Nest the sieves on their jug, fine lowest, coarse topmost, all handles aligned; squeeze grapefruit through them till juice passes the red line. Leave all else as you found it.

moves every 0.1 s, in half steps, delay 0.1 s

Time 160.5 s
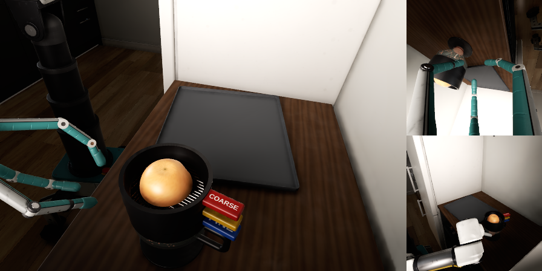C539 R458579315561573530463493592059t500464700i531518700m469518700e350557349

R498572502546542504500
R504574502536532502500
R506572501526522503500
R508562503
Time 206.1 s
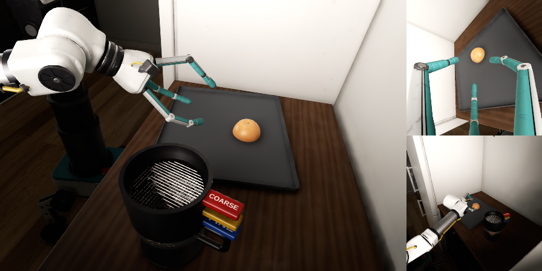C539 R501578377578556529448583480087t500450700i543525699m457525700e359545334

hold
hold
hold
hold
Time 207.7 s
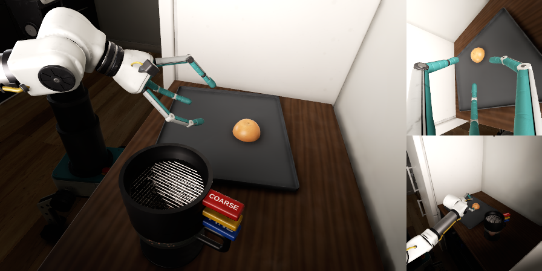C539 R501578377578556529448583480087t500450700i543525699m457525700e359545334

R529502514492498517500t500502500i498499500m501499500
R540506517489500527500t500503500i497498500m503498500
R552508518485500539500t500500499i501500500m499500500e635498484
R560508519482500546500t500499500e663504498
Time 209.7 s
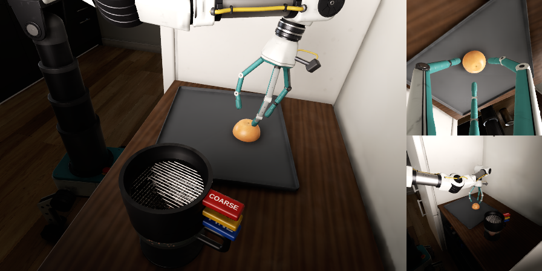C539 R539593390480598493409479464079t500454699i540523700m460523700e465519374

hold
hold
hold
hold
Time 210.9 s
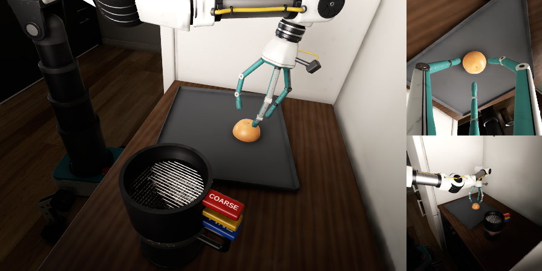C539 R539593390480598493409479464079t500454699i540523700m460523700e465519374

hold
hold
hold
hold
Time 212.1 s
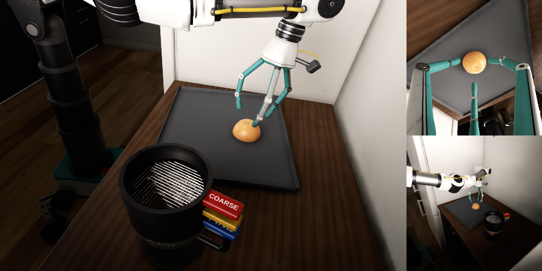C539 R539593390480598493409479464079t500454699i540523700m460523700e465519374

hold
hold
hold
hold
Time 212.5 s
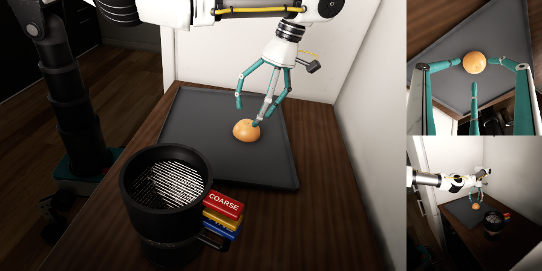C539 R539593390480598493409479464079t500454699i540523700m460523700e465519374

hold
hold
hold
hold
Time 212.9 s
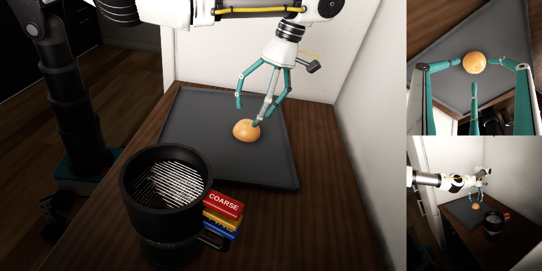C539 R539593390480598493409479464079t500454699i540523700m460523700e465519374

hold
hold
hold
hold
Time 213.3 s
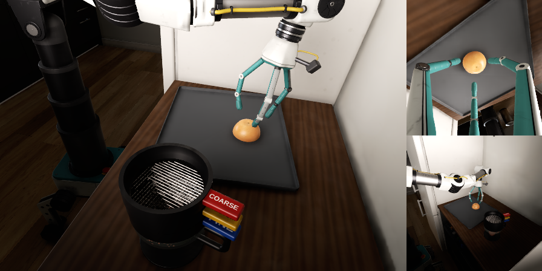C539 R539593390480598493409479464079t500454699i540523700m460523700e465519374

hold
hold
R494508501
R490520501498500500500
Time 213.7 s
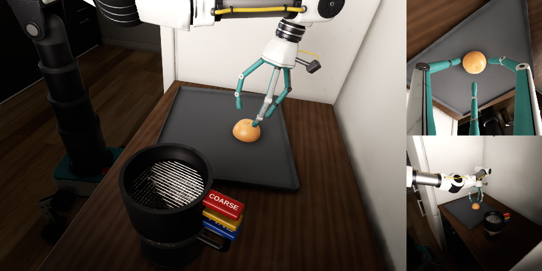C539 R539593390480598493409479464079t500454699i540523700m460523700e465519374

R488534499
R486540498498502500500
R488542499
R488536499
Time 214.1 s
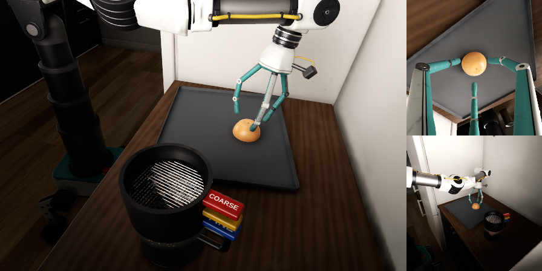C539 R538597389480598493409479464079t500454699i540523700m460523700e464521374

R492524501
hold
hold
Rt500503500i497499500m503499500
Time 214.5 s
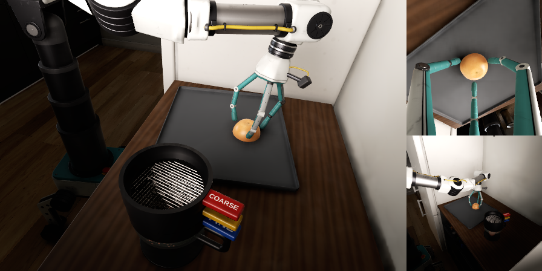C539 R537602389480598493409479465079t500454699i540523700m460523700e463524374

Rt500508500i493496500m507496500
Rt500512500i490494500m510494500
Rt500501500i499499500m501499500
Rt500506499i492495499m505497499
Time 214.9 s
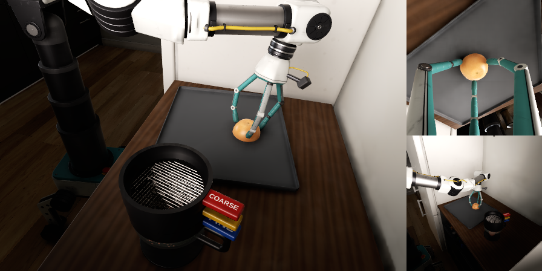C539 R537603389480598493409479465067t500460700i535521700m467519700e463524374

Rt500511498i486492497m511493497
Rt500512498i485491497m513493497
Rm512493498
hold
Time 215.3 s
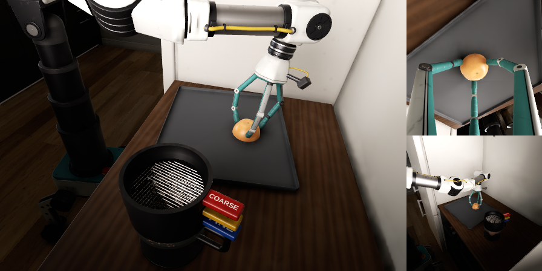C539 R537603389480598493409479465064t500461699i534520700m468518699e463524374

hold
hold
Ri486491497
hold
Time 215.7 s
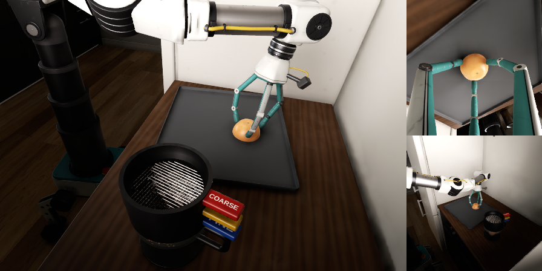C539 R537603389480598493409479465063t500462699i534520700m468518699e463524374

hold
Rt500511498
hold
hold
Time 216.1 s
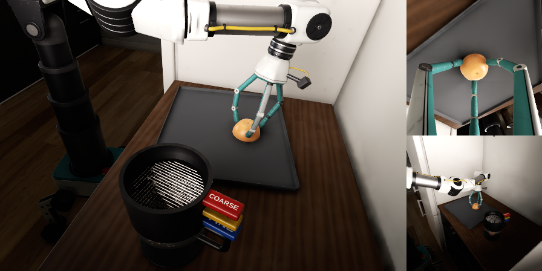C539 R537603389480598493409479465063t500462699i534520700m468518699e463524374

hold
hold
R496486502
R496476502500500496500
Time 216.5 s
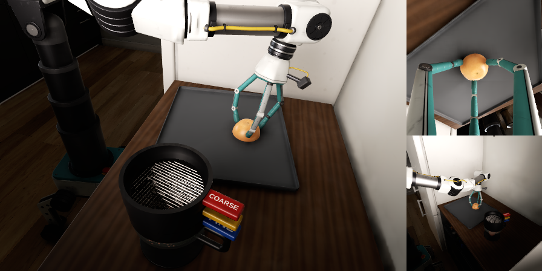C539 R537603389480598493409479465063t500462699i534520700m468518699e463524374

R492470499503500488500
R486472496507500479500
R477474491512500467500
R471476490517500456500
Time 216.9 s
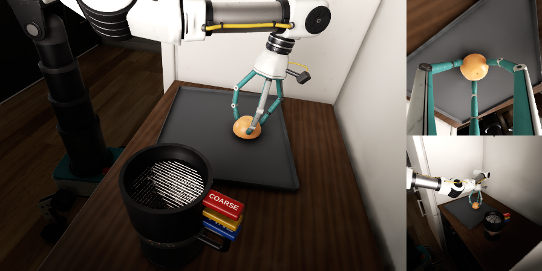C539 R536600389485599494408484465063t500462699i534520700m468518699e460525369

R465476490520500448500
R461478489523500442500e361558383
R459478489526500439500e350552391
R459482489526500437500
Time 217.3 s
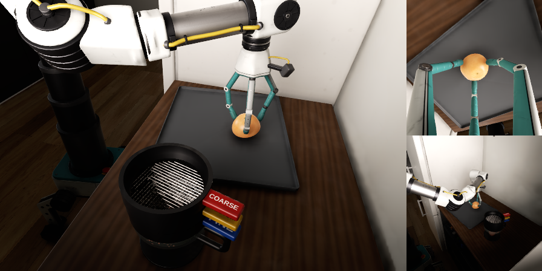C539 R534597387511599503407512465063t500462699i533520700m468519699e443534351

R459484489526500437500
R461488489526500437500
R463494491526500437500
R465498492526500435500
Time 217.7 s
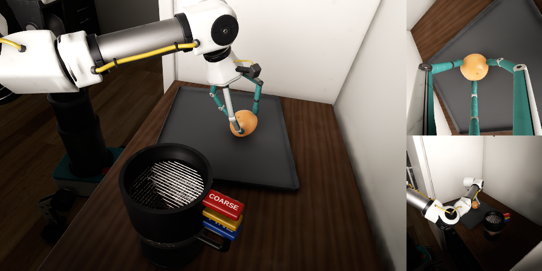C539 R530595386544588516417547469063t500462699i533520700m468519699e418540336

R467500492526498435500
R469502492526498435500
R472504495523498440500
R478508497521500446500t500510499e428484481
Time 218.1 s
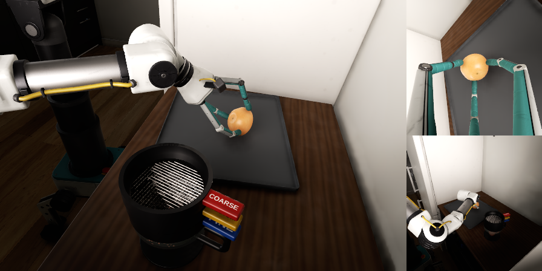C539 R527594385571565527439576477063t500463699i533521700m468519699e394540329

R484508500518502452500
R486510496515502459500
R487512490512504465500m512492497
R487510488510504471500
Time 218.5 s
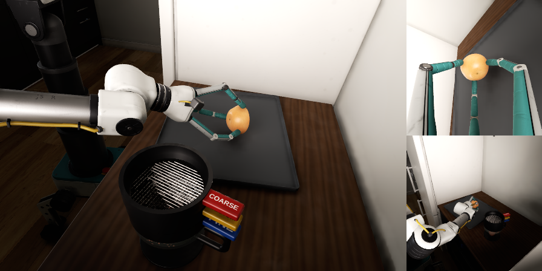C539 R525594386585541534462591486063t500463699i533521700m468519699e386537325

R485510494509502473500
R488508501512500471500
R490512503512498471500
R491516505509498477500
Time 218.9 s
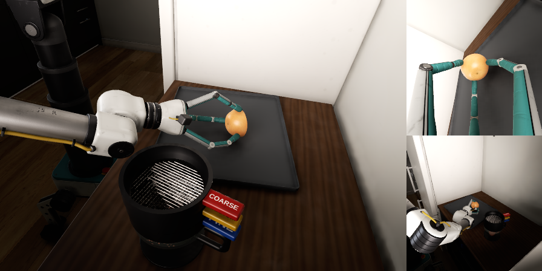C539 R524595383591525534476597491062t500463699i533521700m469519699e391530322

R493516505506498485500
hold
R496504503
hold
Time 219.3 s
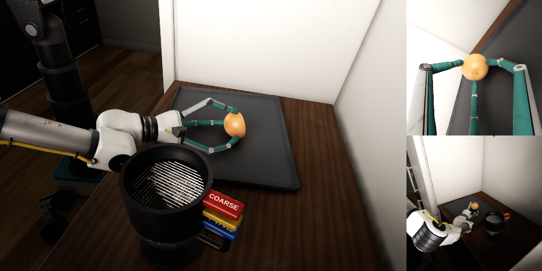C539 R523598383592514535486599495062t500463699i533521700m469519699e393533324

hold
R498498502
hold
hold
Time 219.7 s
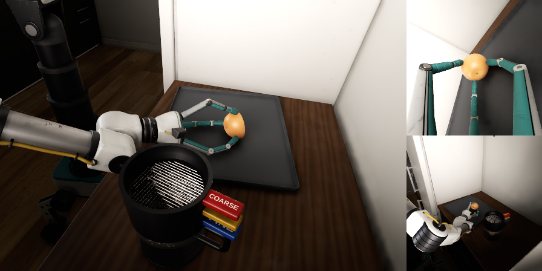C539 R523598384592514536487599495062t500463699i533521700m469519699e393533324

hold
hold
hold
hold
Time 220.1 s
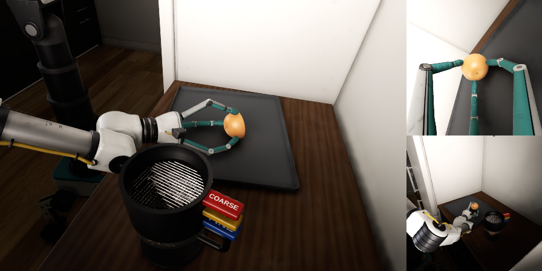C539 R523598384592514536487599495062t500463699i533521700m469519699e393534324

hold
hold
hold
hold
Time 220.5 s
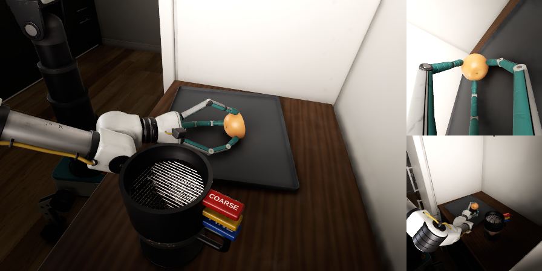C539 R523598384592514536487599495062t500463699i533521700m469519699e393534324

hold
hold
hold
hold
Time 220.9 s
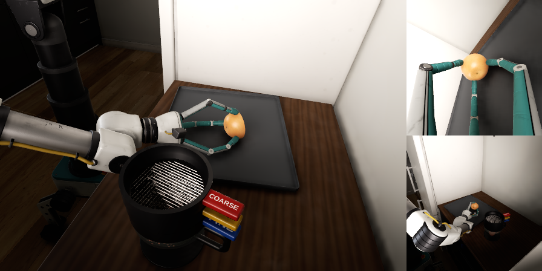C539 R523598384592514536487599495062t500463699i533521700m469519699e393534324

hold
hold
hold
Rt500509499i488491498m510494498
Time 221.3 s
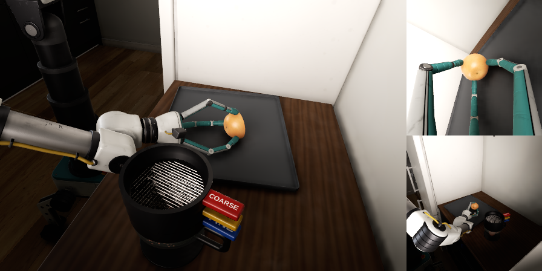C539 R523598384592514535487599495062t500463699i533521700m469519699e393534324

Rt500501500i496496499m502498500
Rt500492500i505502500m493504500
Rt500489500i509504500m489506500
Rt500489500i509504500m489506500
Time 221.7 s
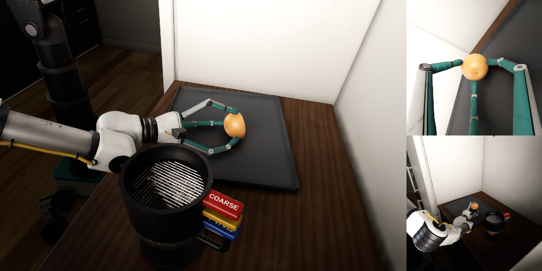C539 R523598384592514535487599495065t500461699i534521700m467519699e393534324

Rt500495500i505502500m495503500
Rt500499500
hold
R494496501
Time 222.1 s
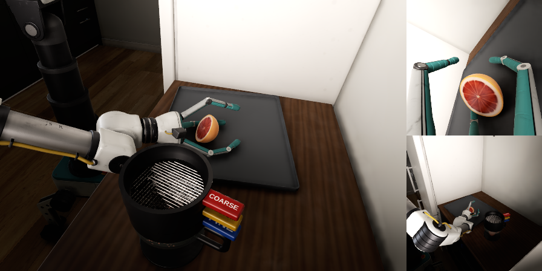C539 R523598383592514535487599495087t500450699i543525700m457525699e393533324

R484492498
R469484490
R450474484498500502500
R436458476495502509500
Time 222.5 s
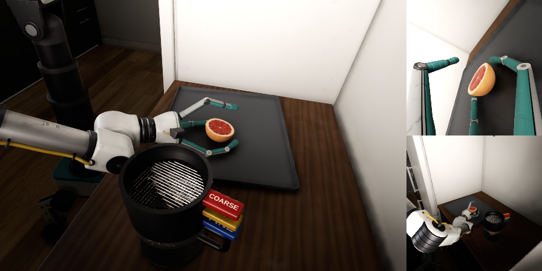C539 R522598383592514535487599495086t500450699i543525700m457525699e392532323

R431442474491502523500
R432430476486500537500
R440424481483500542500
R445428487483498544500
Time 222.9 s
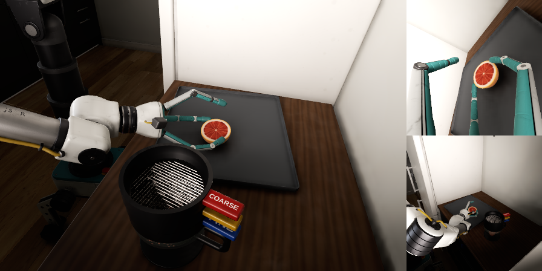C539 R511591378591524534477597492087t500450699i543525700m457525699e384519317

R453432492485498542500
R458440495488498537500
R468450498491500527500
R476464501492500519500
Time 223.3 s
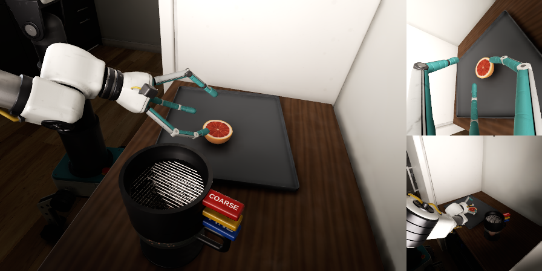C539 R503582375582548531455588483087t500450699i543525700m457525699e381499311

R486478502495500511500
hold
hold
hold
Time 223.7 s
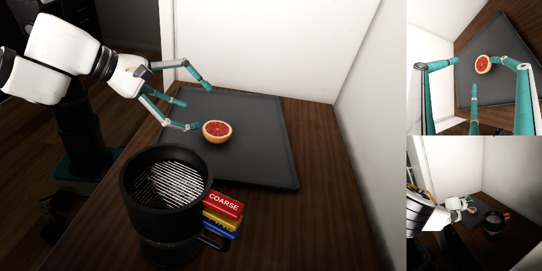C539 R499578374577556530448583480087t500450699i543525700m457525699e380491311

hold
hold
hold
hold
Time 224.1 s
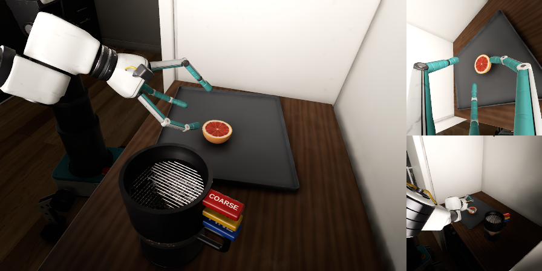C539 R499578374577556529448583480087t500450699i543525700m457525699e380491311

hold
hold
hold
hold
